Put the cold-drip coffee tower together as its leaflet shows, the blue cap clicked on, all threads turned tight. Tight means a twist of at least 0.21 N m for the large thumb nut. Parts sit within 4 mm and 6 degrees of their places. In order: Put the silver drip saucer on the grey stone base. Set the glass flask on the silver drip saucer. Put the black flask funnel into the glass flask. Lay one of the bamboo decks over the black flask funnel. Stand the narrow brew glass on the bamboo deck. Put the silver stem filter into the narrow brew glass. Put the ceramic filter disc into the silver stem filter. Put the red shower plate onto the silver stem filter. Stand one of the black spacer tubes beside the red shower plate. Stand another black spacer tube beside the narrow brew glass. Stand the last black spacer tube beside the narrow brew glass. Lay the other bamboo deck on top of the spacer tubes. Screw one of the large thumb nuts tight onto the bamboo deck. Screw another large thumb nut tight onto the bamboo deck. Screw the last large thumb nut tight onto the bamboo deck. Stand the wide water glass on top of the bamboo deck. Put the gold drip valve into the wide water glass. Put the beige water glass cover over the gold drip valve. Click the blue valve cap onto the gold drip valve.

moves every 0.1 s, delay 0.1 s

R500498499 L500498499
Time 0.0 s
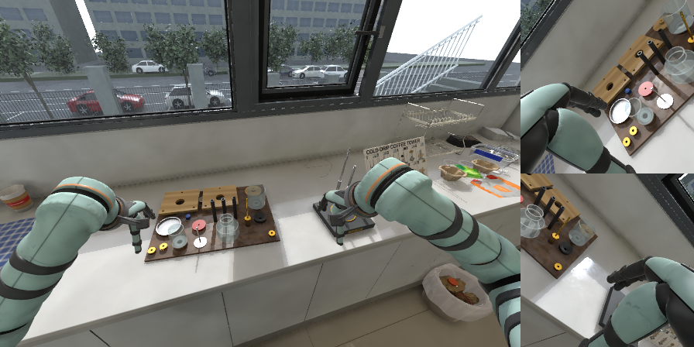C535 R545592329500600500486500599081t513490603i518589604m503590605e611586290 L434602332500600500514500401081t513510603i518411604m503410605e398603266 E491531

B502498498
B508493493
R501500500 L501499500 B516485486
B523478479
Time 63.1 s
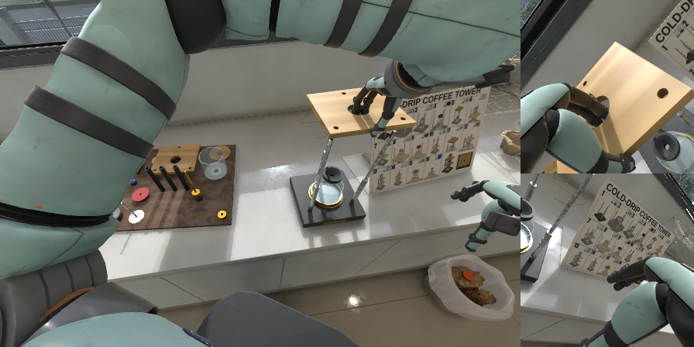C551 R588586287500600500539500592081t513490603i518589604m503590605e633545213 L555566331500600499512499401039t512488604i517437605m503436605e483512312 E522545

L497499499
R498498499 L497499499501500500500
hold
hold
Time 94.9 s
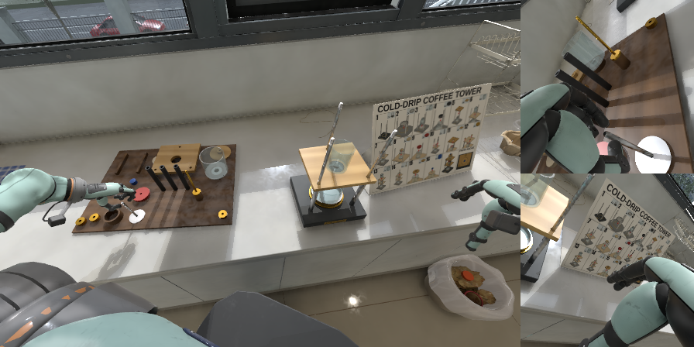C551 R589585288500600500539500592081t513490603i518589604m503590605e634546214 L395632331505600504420506440008t515475591i515446592m505463563e373572247 E522545

Li500505500
Li501505500
Lt500499500i501505500
Lt500498500i501505500
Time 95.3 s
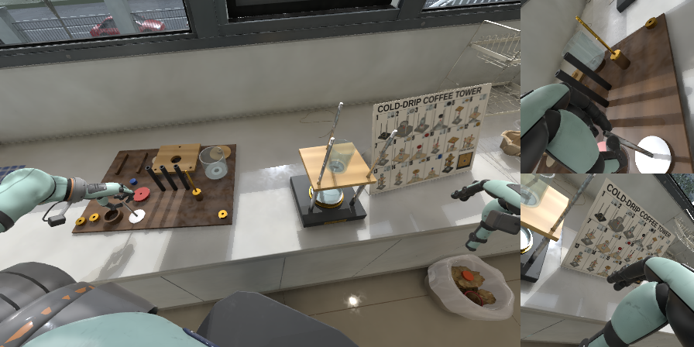C551 R589585288500600500539500592081t513490603i518589604m503590605e634546214 L395632331505600504420506440002t515472591i516452592m505463563e373572247 E522545

Lt500497500i500505500
Lt500496500
Lt500499498i500502498m500500499
Lt501496497i501503497m500500498
Lt501495496i501505496m500500497
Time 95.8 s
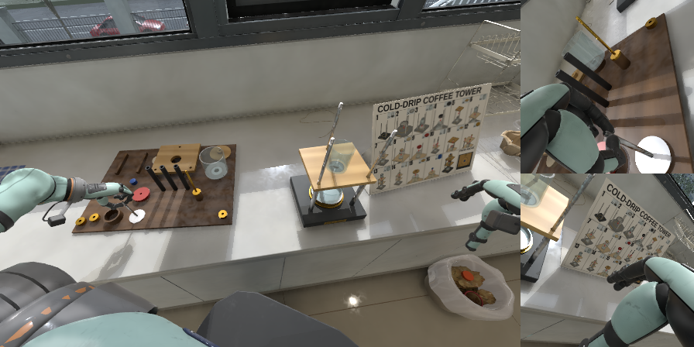C551 R589585288500600500539500592081t513490603i518589604m503590605e634546214 L395632331505600504420506440000t514470591i516455592m505463562e373572247 E522545

hold
Lt501494497i501506497m500500497
hold
Lm500500497
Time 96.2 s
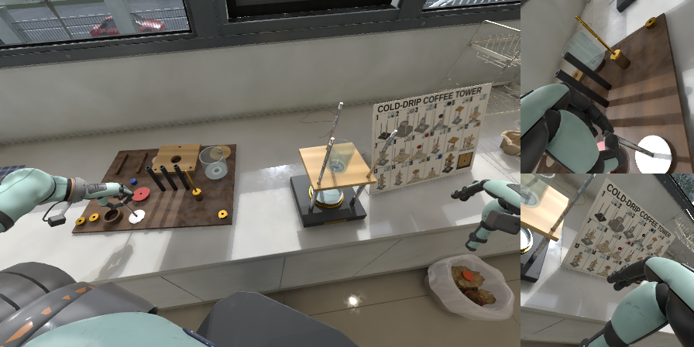C551 R589585288500600500539500592081t513490603i518589604m503590605e634546214 L395632331505600504420506440000t515470590i516456591m505463560e373572247 E522545

hold
L501493499
L502485499500501500500m500500497
L508478499500505500500
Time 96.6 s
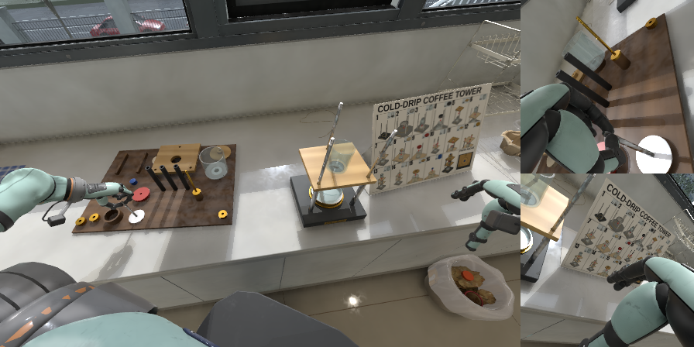C551 R589585288500600500539500592081t513490603i518589604m503590605e634546214 L395632331505600504420506440000t515470590i516456591m506463557e373571247 E522545

L519473500500510500500
L527469501500514500500
L530466502500517500500m500499499
L532465502500518500500
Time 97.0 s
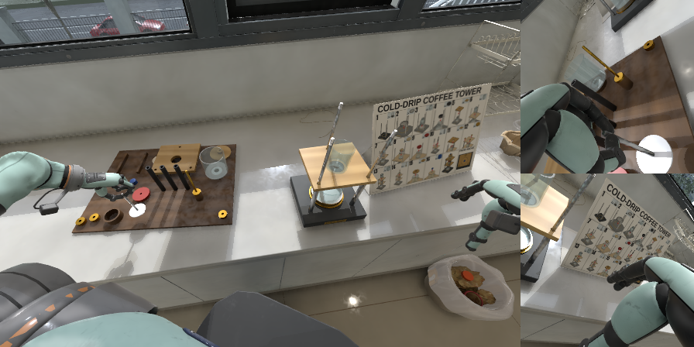C551 R589585288500600500539500592081t513490603i518589604m503590605e634546214 L403621331505600503413506452000t515470590i516456591m506463554e372565250 E522545

L533465503500518499500
L532465503500518499500
L532465502500518499500
L533465502500518499500e505476529
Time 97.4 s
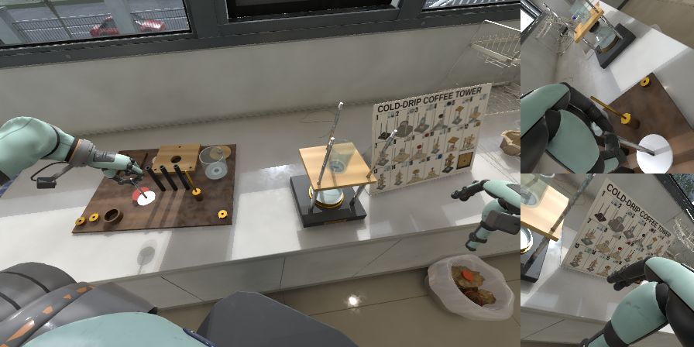C551 R589585288500600500539500592081t513490603i518589604m503590605e634546213 L417606332506600502403506478000t515470590i516456591m506462553e371558260 E522545

L533465501499518500500
L534465502499517500500
L537465503500516499500
L536469502500513499500
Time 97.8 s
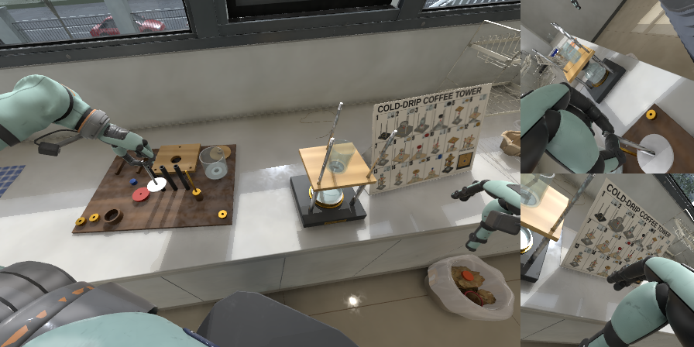C551 R589585287500600500539500592081t513490603i518589604m503590605e634546213 L432591334506600499400506505000t515470590i516456591m506462553e375547273 E522545

L532476501500508499500
L529480501500506499500e511491521
L529482501500504500500e509501521
L529484502e510498520
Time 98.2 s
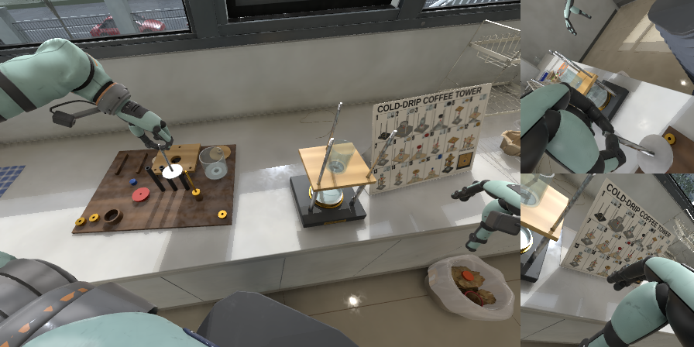C551 R589585287500600500539500592081t513490603i518589604m503590605e633546213 L446580335506600498402506520000t515470590i516456591m506462553e380539283 E522545

L529486502e510496518
L532486502501499499500e509512522
L541487503501496499500
L549488503500493499500
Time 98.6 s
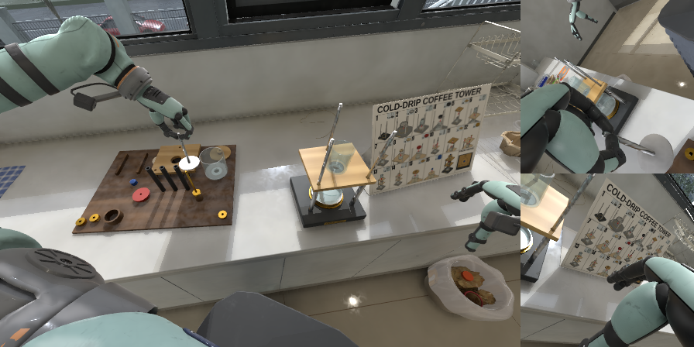C550 R589586287500600500539500592081t513490603i518589604m503590605e634546213 L460574336505600498402506521000t515470590i516456591m506462553e385540292 E522545

L552490503500489499500
L553493503501486499500
L553495503501483499500
L552497503501482498500
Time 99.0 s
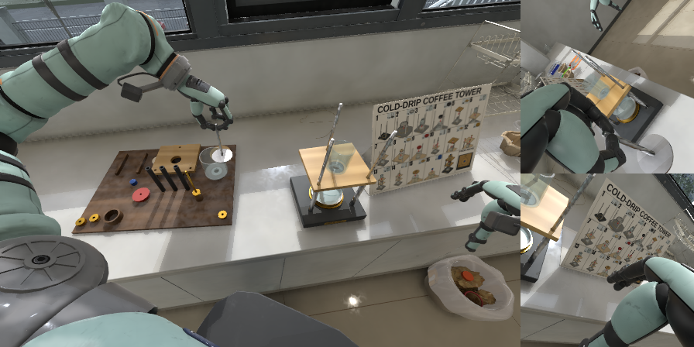C551 R589586287500600500539500592081t513490603i518589604m503590605e634546213 L482571337505600499400505506000t515470590i516456591m506462553e396548308 E522545

L552498503501482498500
L552498504501482499500
L552498504501481499500
L552498503502481498500
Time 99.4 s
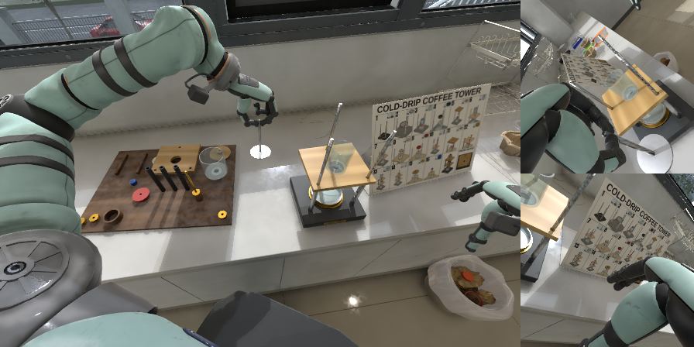C551 R589586287500600500539500592081t513490603i518589604m503590605e634546213 L505570339505600500402505479000t515470590i516456591m506462553e412550320 E522545

L552498503502482498500
L552498503501482499500
L552498503501482499500
L551498503501482499500
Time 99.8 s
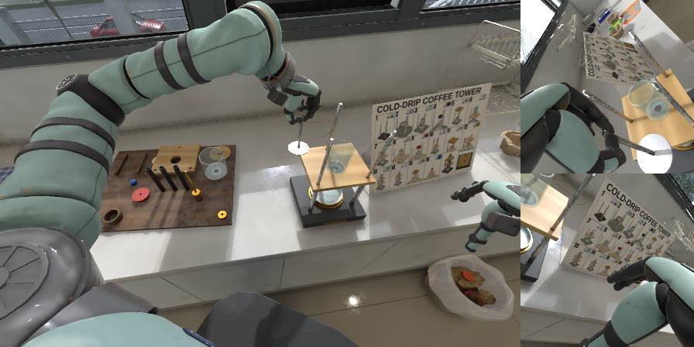C551 R589586287500600500539500592081t513490603i518589604m503590605e633546213 L527570341504600502412505453000t515470590i516456591m506462553e433547329 E522545

L549498503501482499500
L543498503501484498500
L531498502501489498500
L518498501501493499500t500494498m500500499
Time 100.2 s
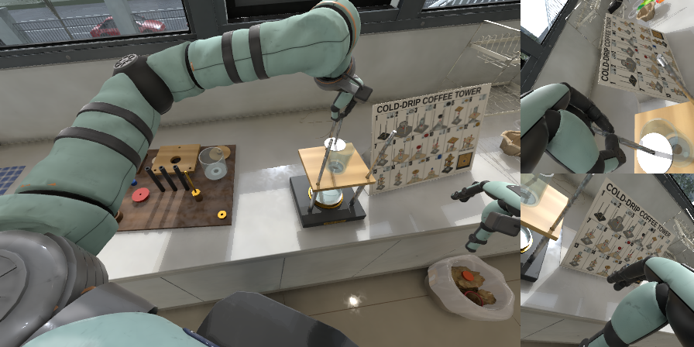C551 R589586287500600500539500592081t513490603i518589604m503590605e633546213 L548570342504600504427505432000t515470590i516456591m506462553e456542330 E522545

L507499500
L501499499
hold
hold
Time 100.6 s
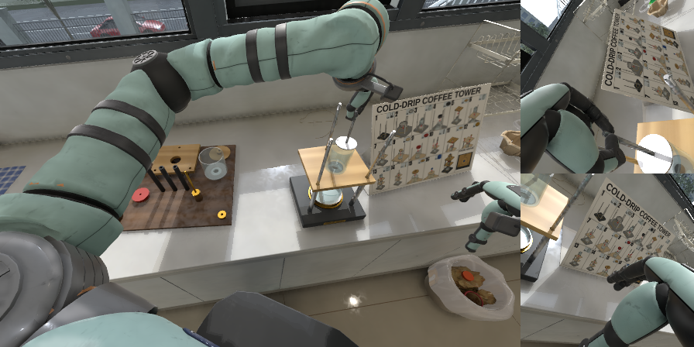C551 R588586287500600500539500592081t513490603i518589604m503590605e633546213 L554570343504600505431506427000t515470590i516456592m506462552e462541329 E522545

hold
hold
L497499499
hold
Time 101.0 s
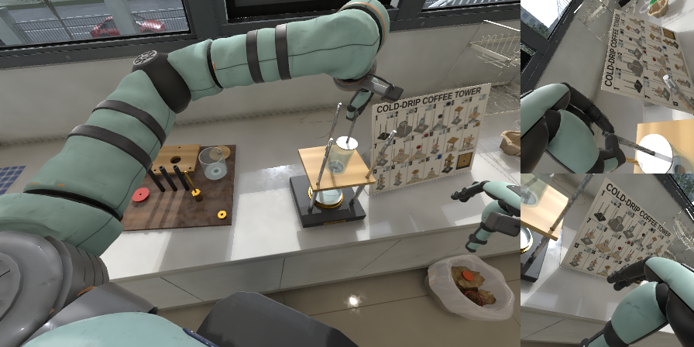C551 R589586287500600500539500592081t513490603i518589604m503590605e633546213 L554570343504600505431506427000t514470590i516456592m506462552e462541329 E522545

hold
hold
L498502499502500501500
L497506498503500502500
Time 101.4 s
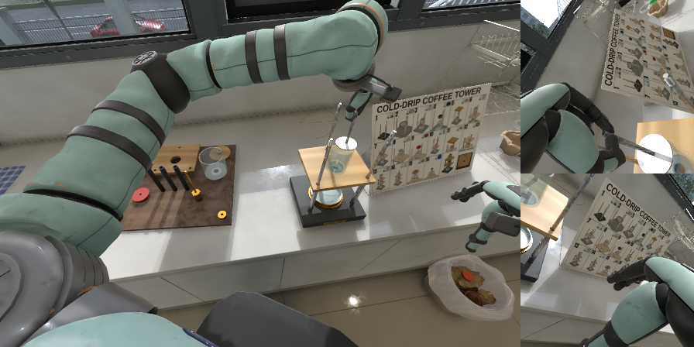C551 R589586287500600500539500592081t513490603i518589604m503590605e633546213 L554570343504600505431506427000t514470590i516456592m506462552e462541329 E522545

L497506498
L498505498501500500500e500509501
L498504499
L498503499
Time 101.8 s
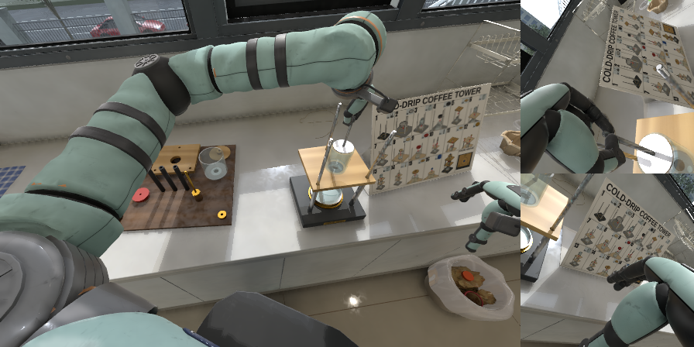C551 R589586287500600500539500592081t513490603i518589604m503590605e633545213 L553573342503600508431507428000t514470590i516456592m506462552e462543330 E522545

L499501499
L499500499
hold
hold
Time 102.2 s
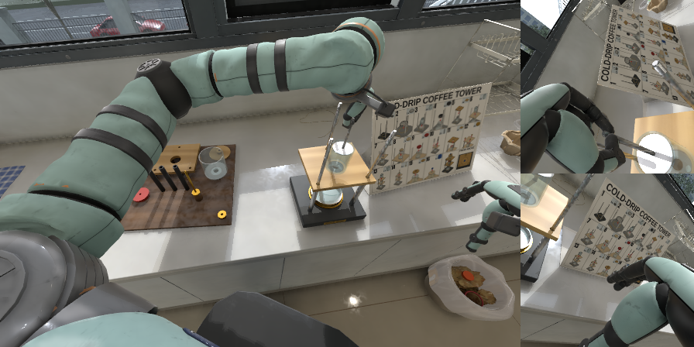C551 R588585287500600500539500592081t513490603i518589604m503590605e633545213 L553575342503600508431507428000t514470590i516456592m506462552e462544330 E522545

L499503500501500501500
L499508500
L499514499
L499518499
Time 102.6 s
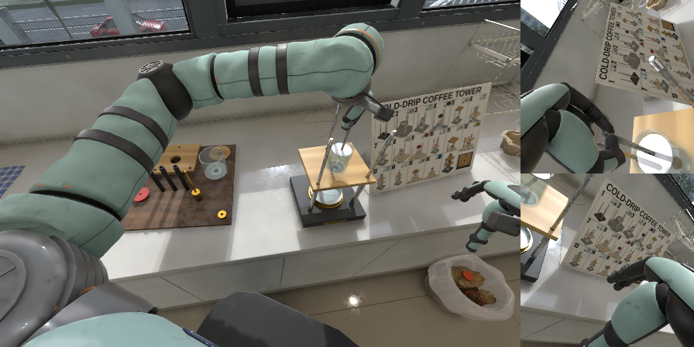C551 R589585287500600500539500592081t513490603i518589604m503590605e633545213 L553577343502600509431507428000t514470590i516456592m506462552e462545330 E522545

L499520499
L499520499
L498516499
L498511499
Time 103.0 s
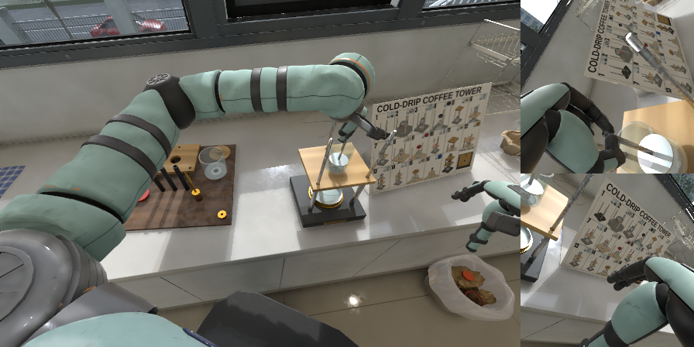C551 R588585287500600500539500592081t513490603i518589604m503590605e633545213 L553586342502600509431507428000t514470590i516456592m506462552e462551330 E522545

L498508499
L499505499
hold
hold
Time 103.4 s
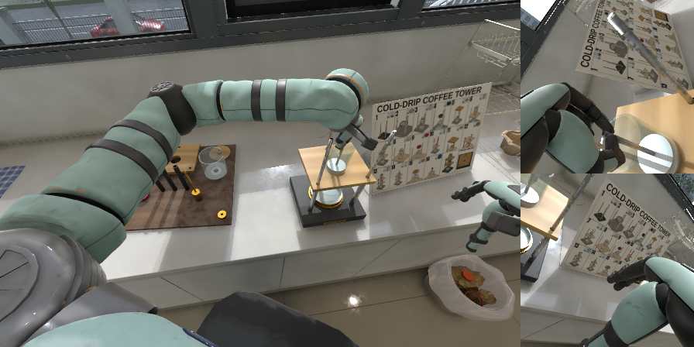C551 R588585287500600500539500592081t513490603i518589604m503590605e633545213 L553591342502600509431507428000t514470590i516456592m506462552e462553330 E522545

hold
Lt500497499i501503498
Lt500499500i500501500
Lt500501500i500499500
Lt500502500i499498500
Lt500503500i500497500
Lt500503500i500497500
Lt500507500i499491500m500501504
Lt500504500m500501505
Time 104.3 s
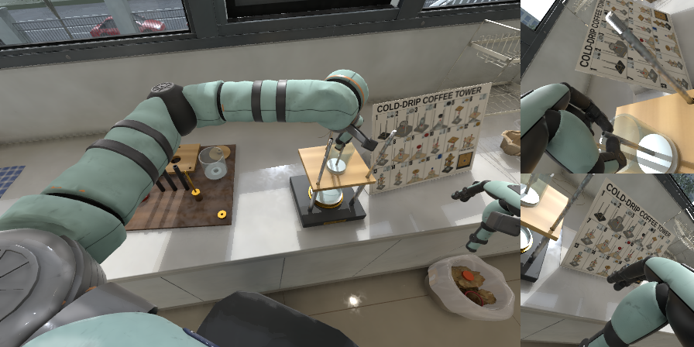C551 R589585287500600500539500592081t513490603i518589604m503590605e633545213 L553591342502600509431507428003t514473591i516453592m506462552e462554330 E522545

Lm500500506
Lm500500505
Lm500500505
hold
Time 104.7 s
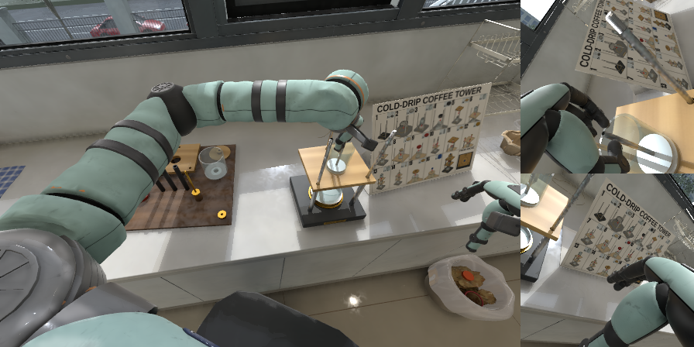C551 R588585287500600500539500592081t513490603i518589604m503590605e633545213 L553591342502600509431507428010t514477591i515445592m506463559e462554330 E522545

hold
L498489499
L498480499
L499478500
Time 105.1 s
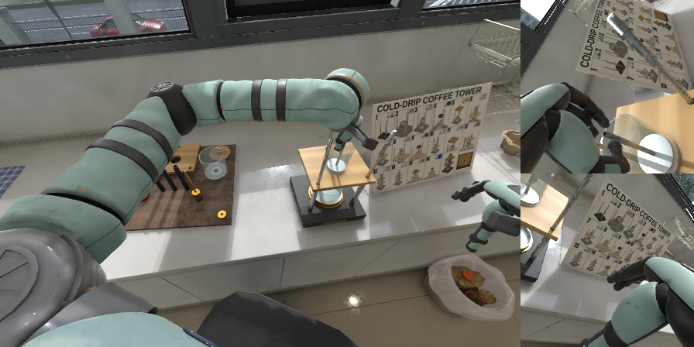C551 R588585287500600500539500592081t513490603i518589604m503590605e633545213 L553589342502600509431507428010t514477591i515445592m506463562e462553330 E522545

L499481500
L499488499
hold
hold
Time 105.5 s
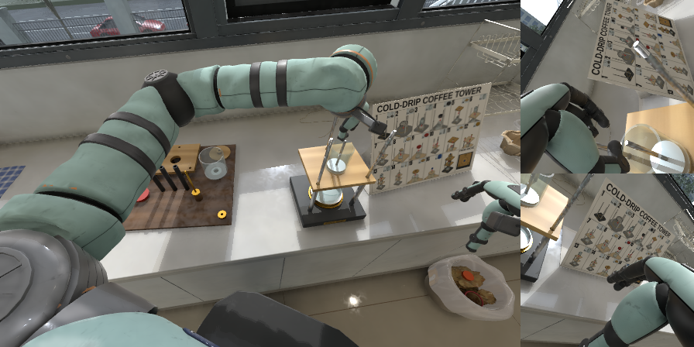C551 R589585287500600500539500592081t513490603i518589604m503590605e633545213 L553582342502600509431507428010t514477591i515445592m506463562e462548330 E522545

hold
Lt500500501i499499502
Lt501505507i499492508
Lt500517513i498480513
Lt500527512i499473510
Lt500527506i500476503
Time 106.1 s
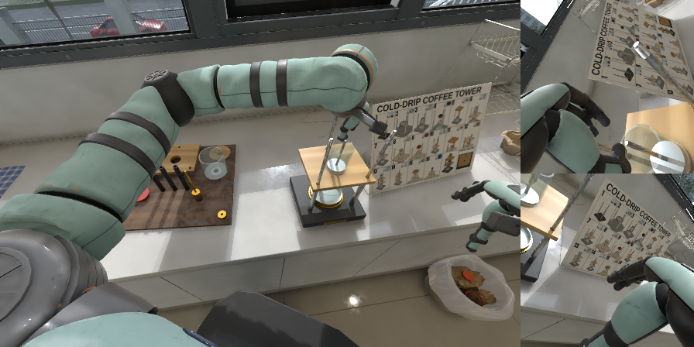C551 R588585287500600500539500592081t513490603i518589604m503590605e633545213 L553582342502600509431507428015t515479595i513440598m506463562e462548330 E522545

Lt499519500i501488499
Lt498509499i500493499
Lt498504499
Li500498500
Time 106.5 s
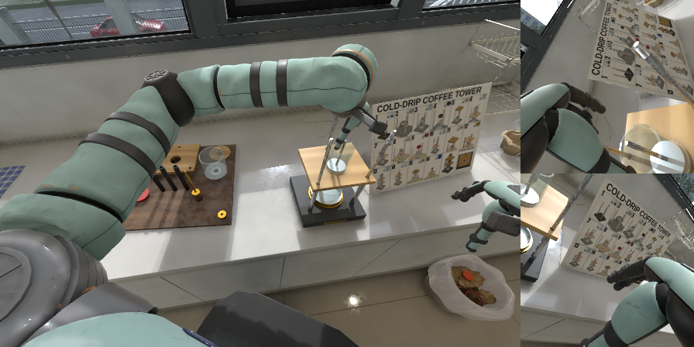C551 R589585287500600500539500592081t513490603i518589604m503590605e633545213 L553582342502600509431507428060t513510603i513412604m506463562e462548330 E522545

hold
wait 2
L488498500500499500500t500490501i500505501
L475498500500497500500t500485501i500511501
L462498501499495499500i500511501
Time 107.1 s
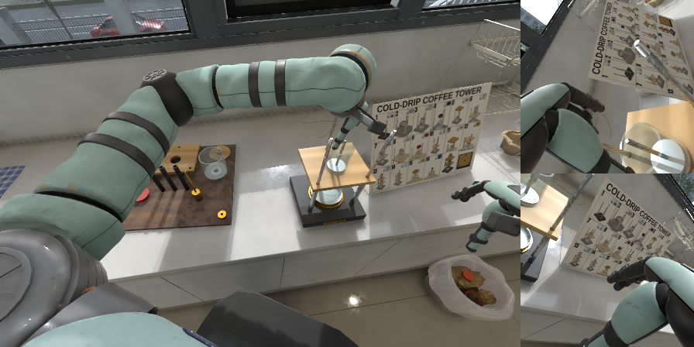C551 R588585287499600500539500592081t513490603i518589604m503590605e633545213 L551582343502600509432507427058t512509604i513412604m506463562e460548330 E522545

L451498501498495499500t500495500
L446497501498494499500t500498500i500503500
L445497502498493499500t500494500i500506500
L445498502497493500500t500498500i500503500
